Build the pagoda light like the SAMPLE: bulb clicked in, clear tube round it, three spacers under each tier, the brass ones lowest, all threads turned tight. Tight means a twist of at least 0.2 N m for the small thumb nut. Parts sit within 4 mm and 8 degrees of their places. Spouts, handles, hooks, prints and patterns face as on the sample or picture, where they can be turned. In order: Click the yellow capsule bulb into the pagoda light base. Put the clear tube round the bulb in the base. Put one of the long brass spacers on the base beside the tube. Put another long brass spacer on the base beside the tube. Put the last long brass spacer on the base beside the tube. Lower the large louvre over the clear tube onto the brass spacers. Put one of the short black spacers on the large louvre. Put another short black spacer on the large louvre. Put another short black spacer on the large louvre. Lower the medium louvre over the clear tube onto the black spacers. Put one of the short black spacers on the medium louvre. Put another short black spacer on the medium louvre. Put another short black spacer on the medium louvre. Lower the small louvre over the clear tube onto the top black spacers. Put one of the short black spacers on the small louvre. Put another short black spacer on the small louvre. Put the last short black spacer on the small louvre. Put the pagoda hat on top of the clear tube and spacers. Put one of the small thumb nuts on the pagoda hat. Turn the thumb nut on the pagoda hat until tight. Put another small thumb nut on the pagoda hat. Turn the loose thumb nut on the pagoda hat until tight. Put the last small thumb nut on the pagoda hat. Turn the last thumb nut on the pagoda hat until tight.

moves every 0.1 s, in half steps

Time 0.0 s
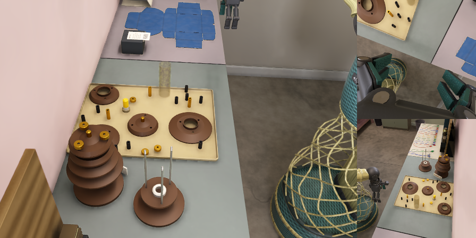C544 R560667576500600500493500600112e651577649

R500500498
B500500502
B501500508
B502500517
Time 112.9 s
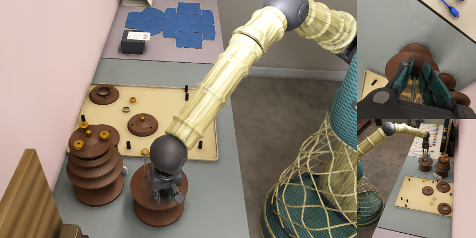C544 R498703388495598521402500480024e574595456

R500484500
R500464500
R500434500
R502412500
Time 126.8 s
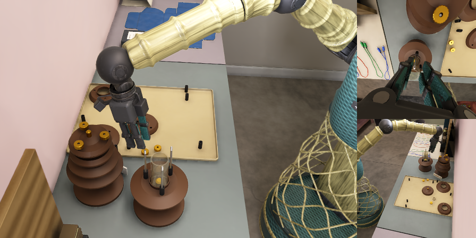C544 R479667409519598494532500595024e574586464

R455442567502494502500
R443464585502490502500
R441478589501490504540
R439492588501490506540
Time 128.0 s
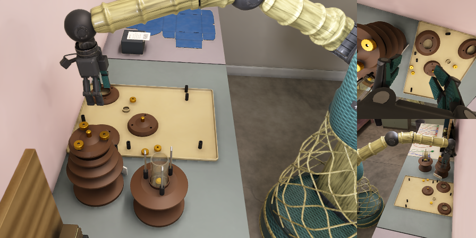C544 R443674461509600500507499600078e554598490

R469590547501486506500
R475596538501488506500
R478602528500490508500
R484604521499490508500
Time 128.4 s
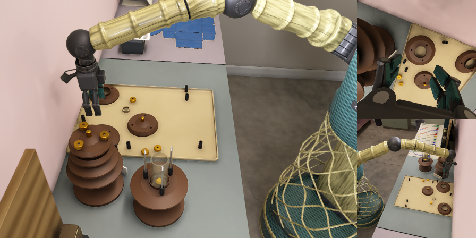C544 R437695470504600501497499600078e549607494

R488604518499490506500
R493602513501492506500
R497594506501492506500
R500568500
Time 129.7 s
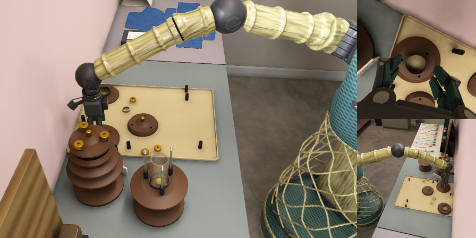C544 R435724473500600501490499599078e544620494

R502528498
R502536498
R502532500
R500518500500500500491
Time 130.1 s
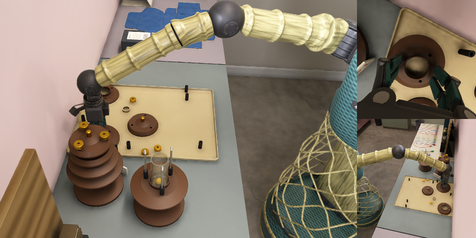C544 R435731473500600501490499599078e543624494

R502508500
hold
R500500498
R500500498500500500483
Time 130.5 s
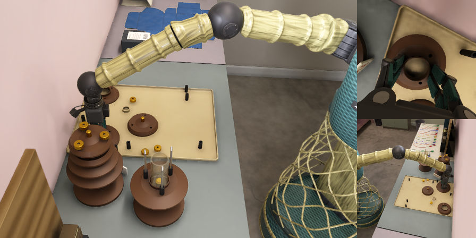C544 R435732473500600501490499599069e543625494

hold
hold
hold
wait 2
R500482500
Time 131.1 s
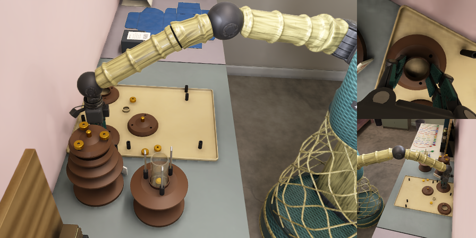C544 R435732473500600501490499599060e543625494

R502462500
R502430498e513458496
R505402495500500500490e521442496
R508388489500498500500
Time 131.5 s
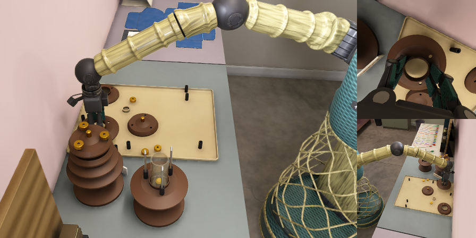C544 R436716472500600500490500599059e545616493

R513386486
R515388483
R518388479500498500500
R523392474
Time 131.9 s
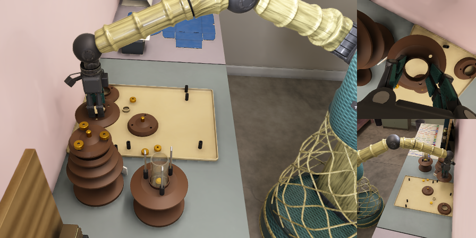C544 R439695469500600500488500599059e551601493

R528394469500498500500
R531396463500498498500
R534398460500498498500
R537404454500498500500
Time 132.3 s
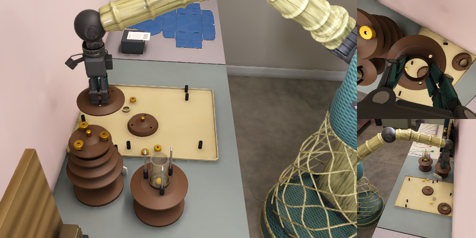C544 R446670460500600500487500599059e559589491

R542408451500498500500
R547412446500496500500
R550416440
R555422437500498498500
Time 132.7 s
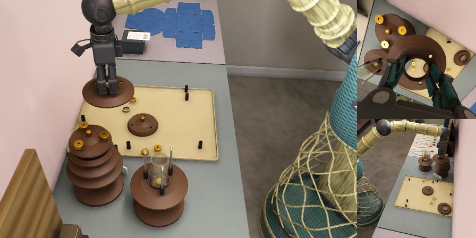C544 R456652448499600500485500599059e569578486

R558430431500498498500
R560440428
R565448425500498500500
R568458421500496500500
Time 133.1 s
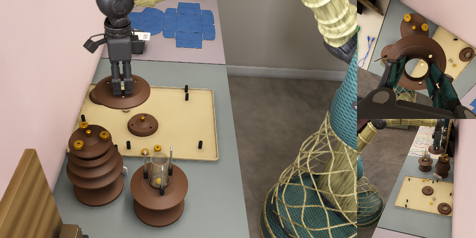C544 R470640432499600501483499599059e579570479

R570472420
R570492418498498498500
R570510418498498498500
R563534424e541494453
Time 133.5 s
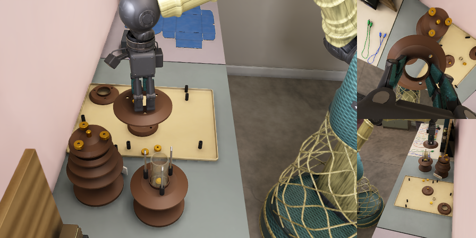C544 R485640415500600500482500598059e589565471

R557556433500498500500e535502454
R547578446
R534594462500498500500
R519598477
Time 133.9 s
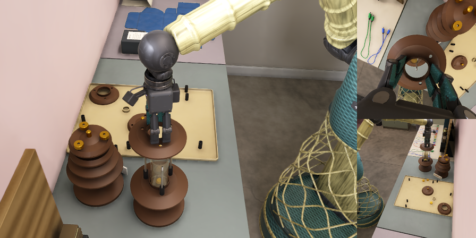C544 R494658404500600500480500598059e595567462

R510594488
R507572495
R504544501
R502516500500498500500
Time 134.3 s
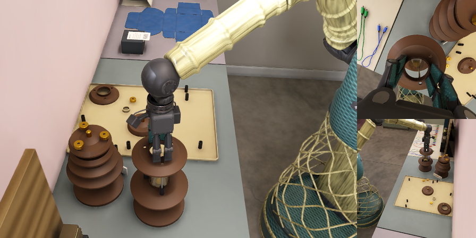C544 R495672403500600500480500598059e593571459

R500506500
R500500500
hold
hold
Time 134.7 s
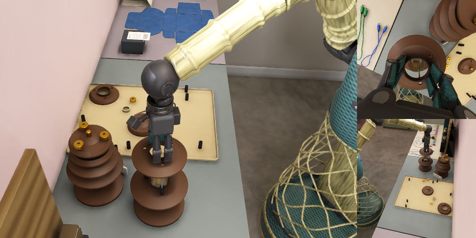C544 R495672403500600500479500598059e592571459

hold
hold
R500502500
R500506500
R500508500
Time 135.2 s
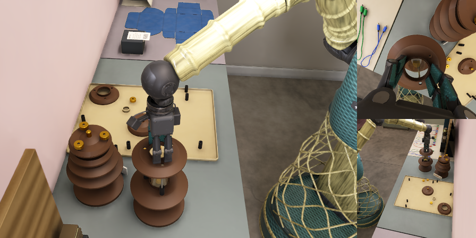C544 R495673403500600500479500598059e592572459

R500506498
R500504498
R502504500
R502506500
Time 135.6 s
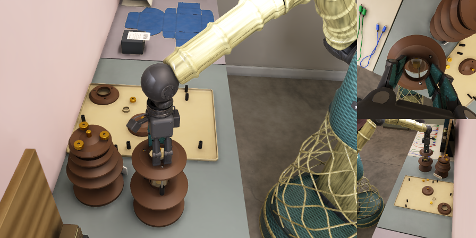C544 R495674403500600500479500598059e591572458

R500504500
R500502500
hold
hold
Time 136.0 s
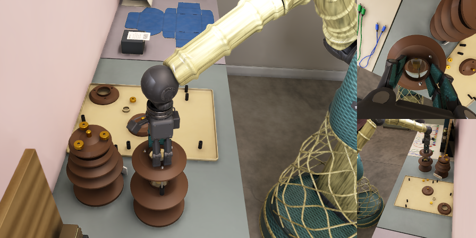C544 R495676403500600500479500598059e591573458

hold
R500508500
R500522500
R500544500
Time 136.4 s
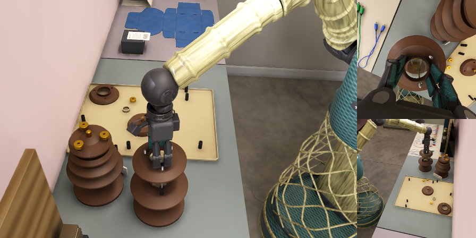C544 R495679403500600500479500598059e591574458

R500564500
R502574500
R502568500
R502550500
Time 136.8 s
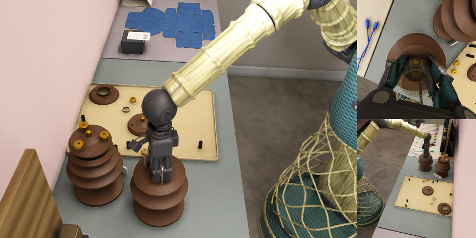C544 R495694403501600500479500598059e587579456

R500528498
R500512498
R502502500
hold
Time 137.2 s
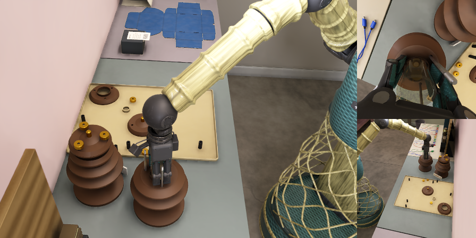C544 R495697403500600500479500598059e586581455

hold
R500500500500500500510
hold
hold
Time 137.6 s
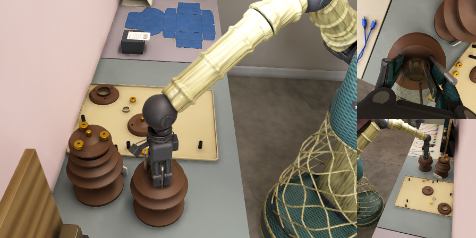C544 R495697403500600500479500598069e586581455

hold
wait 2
R502484500
R500464500
R500434500
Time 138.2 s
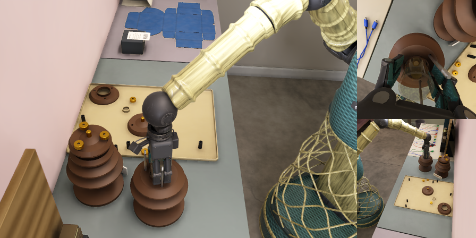C544 R495693403500600500479500598069e587579456

R500412500
R502400500
R503406505
R506430534500502498500
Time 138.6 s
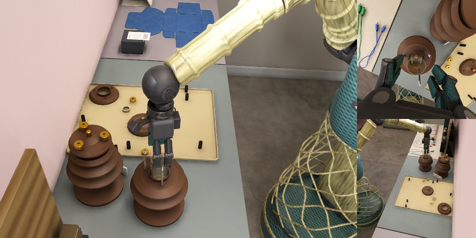C544 R495673403500600500479500598069e592572459

R510460567
R513486592501504496500e517456540
R517500603501506496500e514460543
R519510603503506496500e509462549
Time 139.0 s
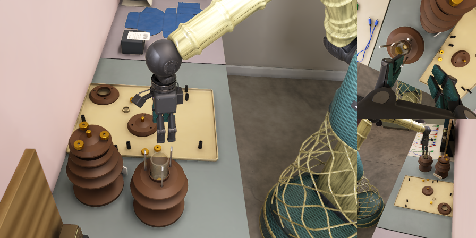C544 R498669421502600500482500598069e596562468

R519514605503506494500e505468550
R516518607501506494500e501472549
R517522605501506494460
R517524603501506496460
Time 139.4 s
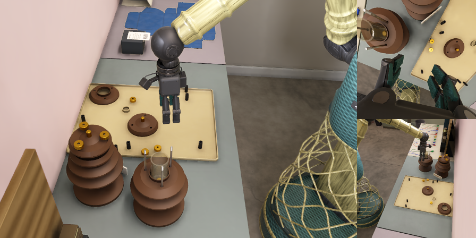C544 R502673444506600500486500599069e596555480

R517526603503508494460
R517526603503508494472
R518528601501508494500
R518530601501508494500
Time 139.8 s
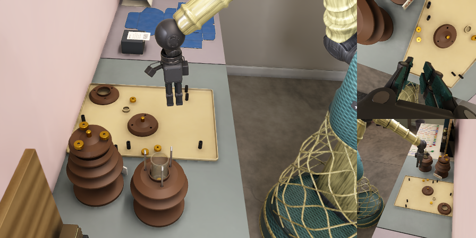C544 R505678464509600501492500600028e595552491

R516532601501508494500
R516534599501508496500
R516536599501508496500
R518538599501508494500
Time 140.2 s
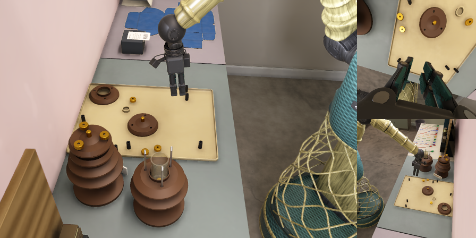C544 R509687489513599500498501600028e591551503

R518542597501508494500
R517544595501506494500
R517548595501506494500
R515552592501506496500
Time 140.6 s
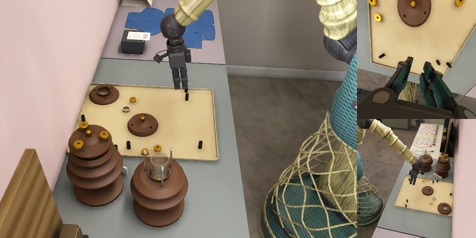C544 R513697510518598499504501600028e586553514

R516556588501506496500
R514560586501506496500
R513566580501506496500
R512574565
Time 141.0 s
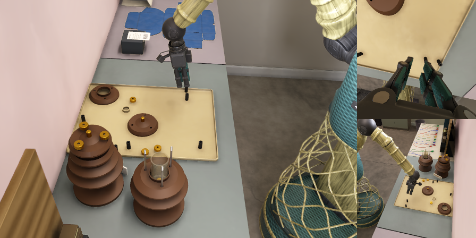C544 R516710529521598498508501600028e578559526

R509578551502504498500
R505560529
R504538511
R504516501500500500500
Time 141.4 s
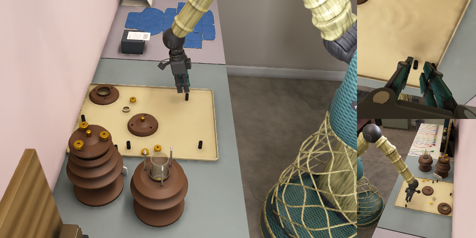C544 R517724536522598498510500599028e570566530

R502504498
hold
hold
R500500500
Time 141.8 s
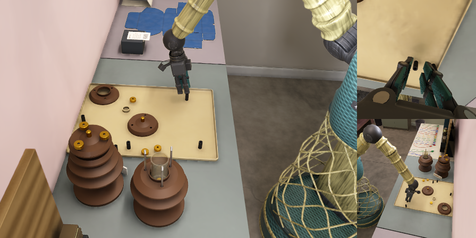C544 R517725536522598498510500599028e569567530

hold
hold
R502506498
R502516498
R500528498
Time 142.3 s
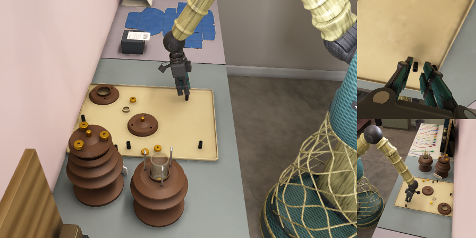C544 R517727536522598498510500599028e568568530

R500536498
R500530500
R500518500500500500493
R500508498
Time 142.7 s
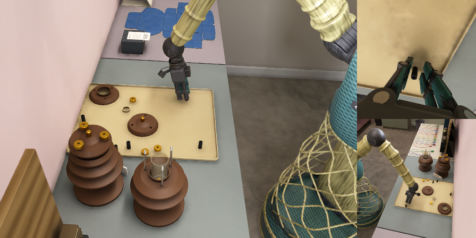C544 R517733536522597498510500599023e565572530

hold
hold
R500500500500500502488
hold
